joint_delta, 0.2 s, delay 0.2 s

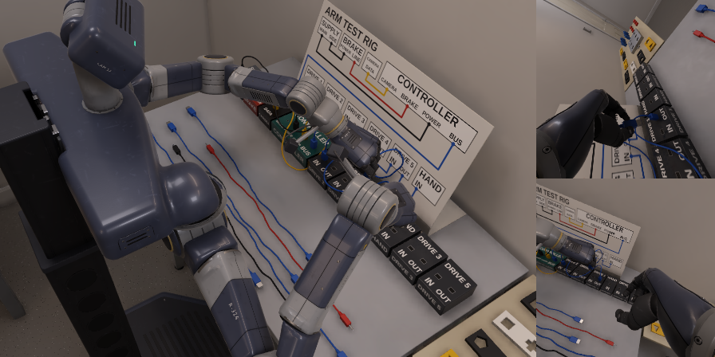R joints 89 81 -46 108 100 -93 25, 385 -339 313, 0 34 -94, 100 1 0, 15, tips 15 26 124, 15 68 125, 7 43 74, -10 41 66, -22 39 60. L joints 3 73 -69 80 54 -57 -16, 539 -160 173, 44 -6 -90, -15 98 -14, 2, tips 15 -35 124, 16 -59 125, 7 -45 63, -10 -42 56, -22 -41 51. Torso joints 537. Base. Camera -115 -774 1117, 35 57 -74, 85 -53 0

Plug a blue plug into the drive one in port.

R500499499500499500499500t500500500i500500500m500500500r500500500l500500500 L528412419549284603496498t504472488i505526488m500501501r500500500l500500500 B500500500
